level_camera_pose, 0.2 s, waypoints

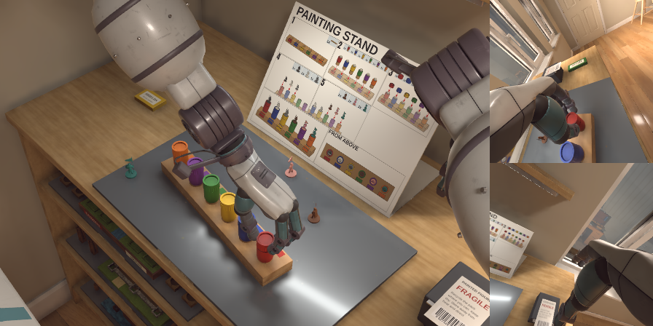R 325 597 622, 9 99 8, 82 -12 56, 119, tips 21 -14 152, 30 130 154, 6 130 155. L 39 897 730, 0 100 0, -88 0 47, 22, tips 22 -35 153, 34 -79 155, 8 -78 153. Camera 997, 0 70 72, 100 0 0
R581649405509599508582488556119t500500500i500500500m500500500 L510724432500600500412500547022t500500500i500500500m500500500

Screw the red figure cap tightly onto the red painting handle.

R581649406509599508582488557119 L509726433499600500416499554008t502472491i498516495m500510496
